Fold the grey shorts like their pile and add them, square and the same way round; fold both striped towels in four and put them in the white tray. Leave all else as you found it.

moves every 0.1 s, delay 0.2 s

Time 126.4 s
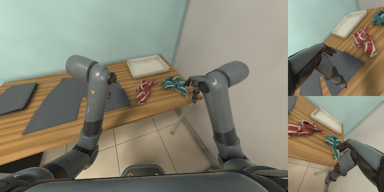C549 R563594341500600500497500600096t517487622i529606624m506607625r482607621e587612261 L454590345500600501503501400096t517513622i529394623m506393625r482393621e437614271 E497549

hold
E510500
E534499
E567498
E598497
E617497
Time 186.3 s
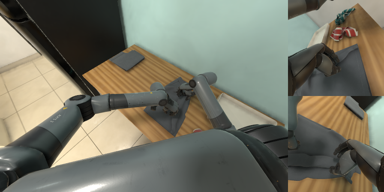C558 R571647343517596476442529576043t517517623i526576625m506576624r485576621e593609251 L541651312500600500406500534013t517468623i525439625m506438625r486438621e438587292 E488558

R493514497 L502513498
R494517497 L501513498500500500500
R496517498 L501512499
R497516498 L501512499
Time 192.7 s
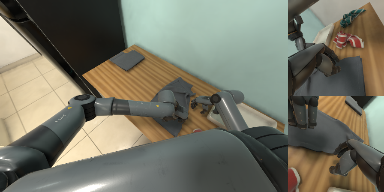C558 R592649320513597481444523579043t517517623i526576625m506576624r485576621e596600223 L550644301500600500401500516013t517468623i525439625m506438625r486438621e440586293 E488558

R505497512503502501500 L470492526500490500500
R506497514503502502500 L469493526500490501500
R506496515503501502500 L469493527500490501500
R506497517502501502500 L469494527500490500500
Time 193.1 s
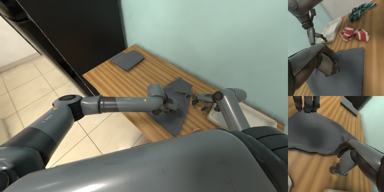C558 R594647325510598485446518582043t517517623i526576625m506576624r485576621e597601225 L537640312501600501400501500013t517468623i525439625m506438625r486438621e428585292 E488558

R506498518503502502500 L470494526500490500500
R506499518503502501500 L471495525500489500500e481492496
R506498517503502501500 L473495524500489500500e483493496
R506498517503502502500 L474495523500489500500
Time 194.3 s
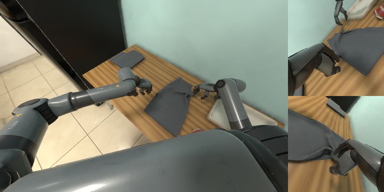C558 R601646348502600496451505587043t517517623i526576625m506576624r485576621e598604243 L500633345500600500415500448013t517468623i525439625m506438625r486438621e404579284 E488558

R502504514502502500500 L478497520500489500500
R501504513502501501500 L479498518500489500500
R501504511 L481498516500490500500
R501503509501501500500 L485499514500492500500
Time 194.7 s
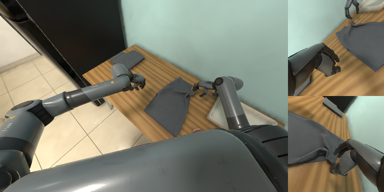C558 R602648354500600498453502588043t517517623i526576625m506576624r485576621e598605248 L490632354500600500425500434013t517468623i525439625m506438625r486438621e402579282 E488558

R502502508501501500500 L488500511500494500500
R501502505 L491500507501496501500
R500501503501500500500 L495499504501498501500
L498499502500499500500
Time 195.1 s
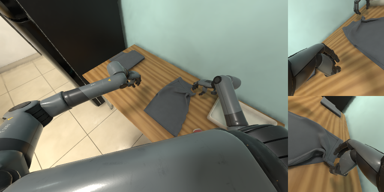C558 R603649358500600499454501589043t517517623i526576625m506576624r485576621e598605251 L485632359500600500432500427013t517468623i525439625m506438625r486438621e401579281 E488558

hold
L500500500
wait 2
R500503499500501500500
R501506499
R501510499500501500500
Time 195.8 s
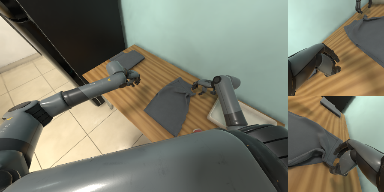C558 R603650358500600500454500589043t517517623i526576625m506576624r485576621e597606251 L484632360500600500432500426013t517468623i525439625m506438625r486438621e401579281 E488558

R500512498500501500500
R500513498500502500500
R501514499
R500514499500501500500
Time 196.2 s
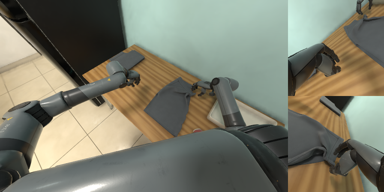C558 R603653358500600500455500589043t517517623i526576625m506576624r485576621e596606251 L484632360500600500432500426013t517468623i525439625m506438625r486438621e401579281 E488558

R500513500e493504501
R500511500
R500509500
R500507500
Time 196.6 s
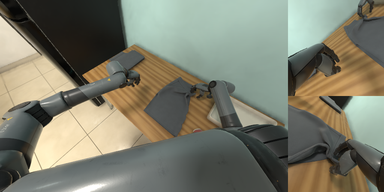C558 R603661357500600499457501590043t517517623i526576625m506576624r485576621e594608251 L484632360500600500432500426013t517468623i525439625m506438625r486438621e401579281 E488558

R500504500
R500502500
hold
hold
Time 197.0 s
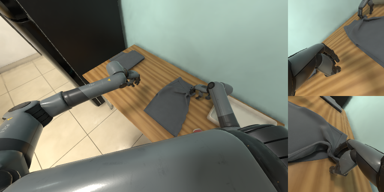C558 R603663357500600499457501590043t517517623i526576625m506576624r485576621e593608251 L484632360500600500432500426013t517468623i525439625m506438625r486438621e401579281 E488558

Rt500502500i500498500m500498500r500497500
Rt500505500i500495500m500495500r500495500
hold
Rt500504500i500496500m500495500r500495500
Rt500503500i500496500m500495500r500495500
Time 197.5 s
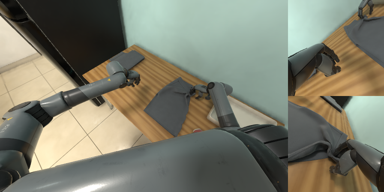C558 R603663357500600499457501590035t517521623i526572625m506573624r485572621e593608251 L484632360500600500432500426013t517468623i525439625m506438625r486438621e401579281 E488558

Rt500503500i500496500r500495500
Rt500503500i500495500m500495500r500495500
Rt500504500i500495500m500495500r500495500
Ri500495500r500495500
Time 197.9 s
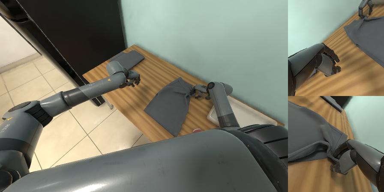C558 R603663357500600499457501590028t517523623i525569625m506568624r486567621e593608251 L484632360500600500432500426013t517468623i525439625m506438625r486438621e401579281 E488558

Rt500504500i500495500m500495500r500495500
Rt500504500i500495500m500495500r500495500
Rt500504500i499494500m500495500r500495500
Rt500504500i499494500m500495500r500495500
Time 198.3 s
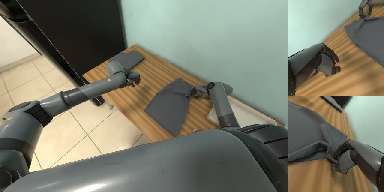C558 R603663357500600499457501590019t517527623i525564625m506563624r486561621e593608251 L484632360500600500432500426013t517468623i525439625m506438625r486438621e401579281 E488558

Rt500504500i499494500m500495500r500495500
Rt500504500i499493499m500495500r500494500
Rt500504500i499493499m500495500r501494500
Rt500505500i499493499m500495500r501494500
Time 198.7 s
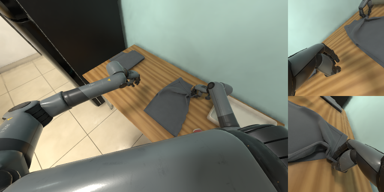C558 R603663357500600499457501590008t517532624i524557625m506556625r487554621e593608251 L484632360500600500432500426013t517468623i525439625m506438625r486438621e401579281 E488558

Rt500506500i499493500m500494500r500495500
Rt500507500i499493499m500494500
Rt500507499m500495499
Rt500505499i500496499m500497499
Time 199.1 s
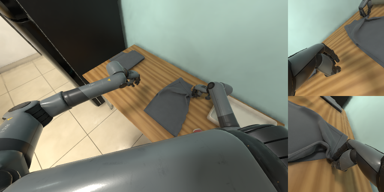C558 R603663357500600499457501590002t517534624i524553626m506552626r487548621e593608251 L484632360500600500432500426013t517468623i525439625m506438625r486438621e401579281 E488558

Rt502520493i499488495m500493496
Rt504534485i498479491m500488494
Rt507544476i498474486m500485491
Ri498475487
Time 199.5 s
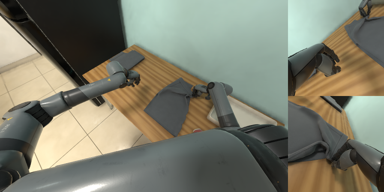C558 R603663357500600499457501590000t516534625i524550625m506551626r487548621e593608251 L484632360500600500432500426013t517468623i525439625m506438625r486438621e401579281 E488558

Rm500484491
hold
Ri498474486
hold
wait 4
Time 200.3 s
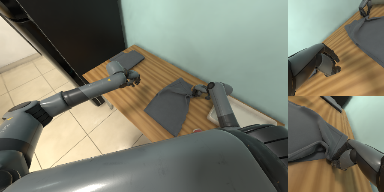C558 R603663357500600499457501590000t516536624i524551625m506551626r487547621e593608251 L484632360500600500432500426013t517468623i525439625m506438625r486438621e401579281 E488558

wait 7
R500499500501500501500
R500498501503499501500
R501496503504498502500
R502494505506498503500
R503494507507498504500
R502496507507497504500
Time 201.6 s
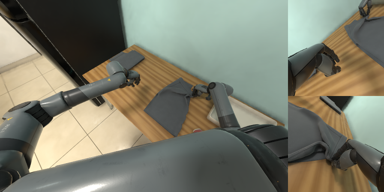C558 R604662358498600503456496590000t516536624i524551625m506551626r487547621e593608251 L484632360500600500432500426013t517468623i525439625m506438625r486438621e401579281 E488558

R502497509508496505500
R502499510508495505500
R502499511508495505500
R501499511507495505500
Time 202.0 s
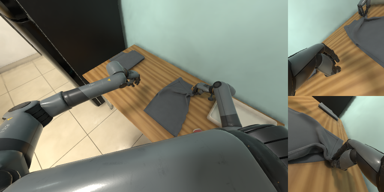C558 R604660363490598516451482585000t516536624i524551625m506551626r487547621e593608253 L484632360500600500432500426013t517468623i525439625m506438625r486438621e401579281 E488558

R501499512507495504500
R501500512508495505500
R500501512507495505500
R500500513507495505500
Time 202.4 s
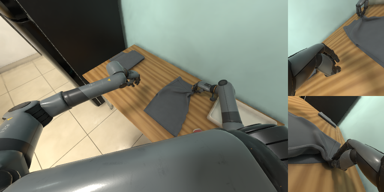C558 R605660367483595524447470579000t516536624i524551625m506551626r487547621e593608258 L484632360500600500432500426013t517468623i525439625m506438625r486438621e401579281 E488558

R500501514506494505500
R501501515506494505500
R501501515506495505500
R500502515506495505500
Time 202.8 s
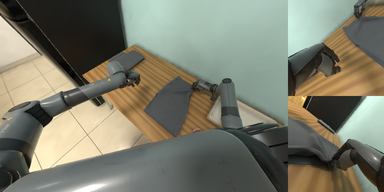C558 R604660373473591533444458571000t516536624i524551625m506551626r487547621e593607267 L484632360500600500432500426013t517468623i525439625m506438625r486438621e401579281 E488558

R500502514505495505500
R499501513504496504500
R499501509503497502500
R499500506502498502500
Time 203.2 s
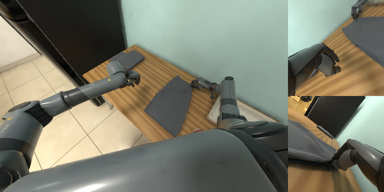C558 R604661381462584538442446561000t516536624i524551625m506551626r487547621e592599285 L484632360500600500432500426013t517468623i525439625m506438625r486438621e401579281 E488558

R500500503501499501500
hold
R500500499
hold
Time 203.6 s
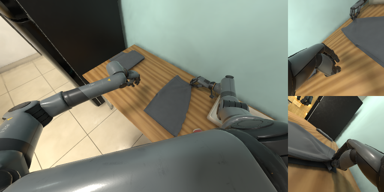C558 R603661383459582540442443558000t516536624i524551625m506551626r487547621e593594292 L484632360500600500432500426013t517468623i525439625m506438625r486438621e401579281 E488558

hold
hold
R499501501
R498501502500500499500
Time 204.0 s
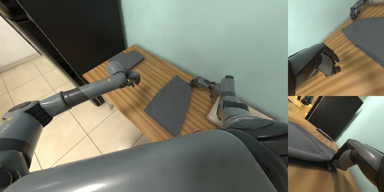C558 R604661383459582540442443558000t516536624i524551625m506551626r487547621e593595291 L484632360500600500432500426013t517468623i525439625m506438625r486438621e401579281 E488558

R497501503499500499500
R497502502498500499500
R497502502
R497502502499500499500
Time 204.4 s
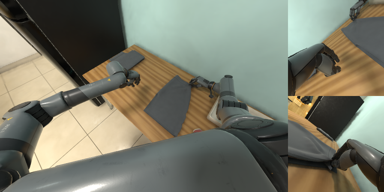C558 R603661384460583539441444559000t516536624i524551625m506551626r487547621e592595292 L484632360500600500432500426013t517468623i525439625m506438625r486438621e401579281 E488558

hold
hold
hold
Rt506542477i498474486m500484491
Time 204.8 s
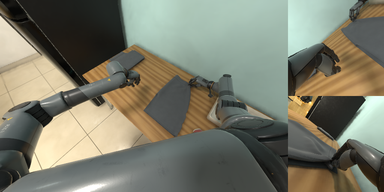C558 R602662385461584538441446559000t516536624i524551625m506551626r487547621e592595292 L484632360500600500432500426013t517468623i525439625m506438625r486438621e401579281 E488558

Rt504530486i499484492m500493494r499506500
Rt501504497i500505499m500511500r499516501
Rt500486500i502518501m500517499r498524500
Rt500481500i502521499m500515499
R500500500t500478501i502519499m500515499r499511499
Rt500487500i501508499m500508499r500505499
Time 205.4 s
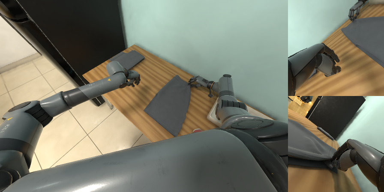C558 R602662385461584538441446559005t517537622i524557625m506560626r486561622e592595292 L484632360500600500432500426013t517468623i525439625m506438625r486438621e401579281 E488558

Rt500491500i500501500m500504500
Rt500492500
hold
hold
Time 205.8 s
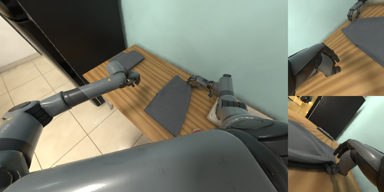C558 R602662385461584538441445559036t517522623i526574625m506574625r485573621e592595292 L484632360500600500432500426013t517468623i525439625m506438625r486438621e401579281 E488558

hold
Rt499494502
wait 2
R501502498
R501501498
R501499498
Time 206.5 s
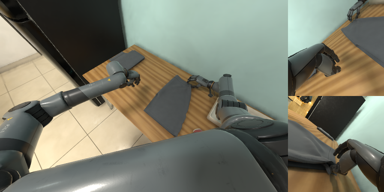C558 R602661385461584538441445559036t517521624i526573625m506573625r485573621e592595292 L484632360500600500432500426013t517468623i525439625m506438625r486438621e401579282 E488558

R502497497
R504495496499500499500
R504493496498501498500t500498500
R505489494496502496500t500502500
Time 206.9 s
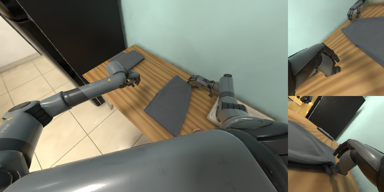C558 R603660384461584538441446559040t516517624i526573625m506573625r485573621e592596289 L484632360500600500432500426013t517468623i525439625m506438625r486438621e401579281 E488558

R506484491495503495500t500504500
R507482489494505494500t500505499
R507483488493506494500
R506484488493506495500
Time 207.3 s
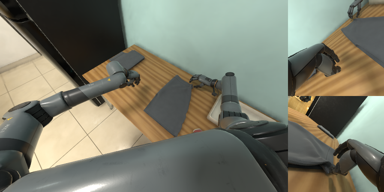C558 R606655381468589533440454565039t516518624i526573625m506573625r485573621e595602276 L484632360500600500432500426013t517468623i525439625m506438625r486438621e401579281 E488558

R506485488493508496500
R505486487493509497500
R503487486494509497500
R502487485494509497500
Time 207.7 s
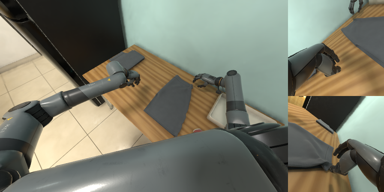C558 R609649376478594527444465575036t516520623i526573625m506573625r485573621e597603267 L484632360500600500432500426013t517468623i525439625m506438625r486438621e401579281 E488558

R501488485493509497500
R500489485493509496500
R499490484493509496500
R498490483493508497500
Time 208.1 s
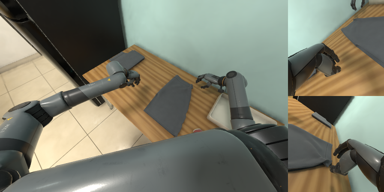C558 R610643369486597520454476585036t516520623i526573625m506573625r485573621e599603257 L484632360500600500432500426013t517468623i525439625m506438625r486438621e401579281 E488558

R497491483493508497500
R496493483493509496500
R495495484493509496500
R495496485494508497500
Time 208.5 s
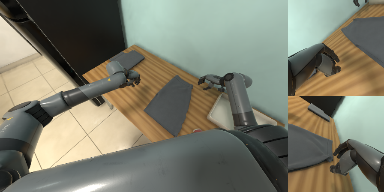C558 R609639361493599511465488593036t516520623i526573625m506573625r485573621e601603249 L484632360500600500432500426013t517468623i525439625m506438625r486438621e401579281 E488558

R495497487495506498500
R496499490496504498500
R497500494497503499500
R498500497
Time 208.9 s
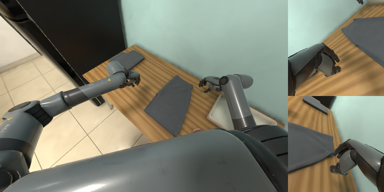C558 R607637354499600501477499597036t516520623i526573625m506573625r485573621e600603243 L484632360500600500432500426013t517468623i525439625m506438625r486438621e401579281 E488558

hold
hold
R498500498500501500500t500497500i500503500m500503500r500503500 L503500500t500503500i500497500m500497500r500497500
R496500496500502500500t500491500i501509500m500508500r499509500 L507500500t500508500i501492500m500492500r499492500
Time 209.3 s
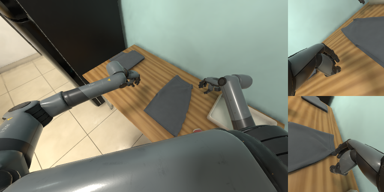C558 R607637353499600499479500598036t516520623i526573625m506573625r485573621e600603243 L484632360500600500432500426013t517468623i525439625m506438625r486438621e401579281 E488558

R492500493500504500500t500486500i501514500m500513500r499513500 L513500500500501500500t500514500i501486500m500486500r499487500
R489500490500506499500i501511500 L519500499t500517500i502483500m500484500r499488500
R486501488500508499500 L523502499500501500500t500518500i502482500m500482500r499484500
R485501486500509500500 L527503500t500513500r499487500e516502510
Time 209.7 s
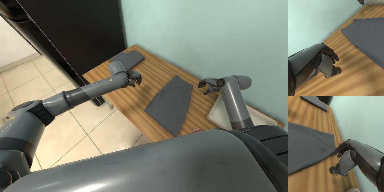C558 R605637351499600499482501598051t516513623i527581625m506580625r484581621e599604241 L488632360500600500432500427027t517475624i525431625m506431625r485431621e403580283 E488558

R483501485501510500500 L529504500501502500500r499490500
R482503484500511500500 L530504500
R483503485500512500500 L529506500500501500500m500499500
R484503486500512500500 L528507500500502499500
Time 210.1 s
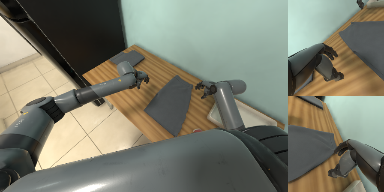C558 R598638345500600500496500600064t516506623i527587625m506586625r484587621e592607233 L499633360500600500431500428062t517492624i527414625m506414625r484415621e411581287 E488558

R484504486500511500500 L526508500501502499500
R484506487500511500500 L525509500
R485506488500511500500 L523510500501501500500
R486506488500511500500 L522510500501502500500
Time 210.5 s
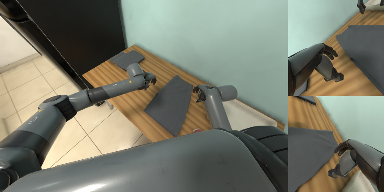C558 R590639338500600501516499599064t516506623i527587625m506587625r484587621e581611225 L513637360501600501429501430063t517493624i527414625m506413625r484413621e423584291 E488558

R487507489500511500500e482502490 L521511500500502499500
R488508490500511500500e490499491 L519512500500502499500
R488508491500511500500e496497491 L517512500
R488509491500511500500e499497493 L517512500501501500500
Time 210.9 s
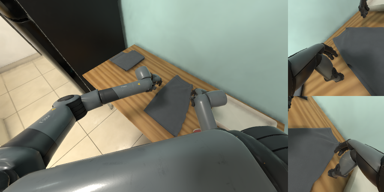C558 R584643333500600501533499594064t516506623i527587625m506587625r484587621e573611220 L522642360501600501427501432064t517493624i527414625m506413625r484413621e431586292 E488558

R489510492500511500500e501497494 L515513500501502500500
R490510493500511500500e502498496 L513513500
R492510494500510500500e500499498 L511514500
R492511494500508500500e497500498 L510517500
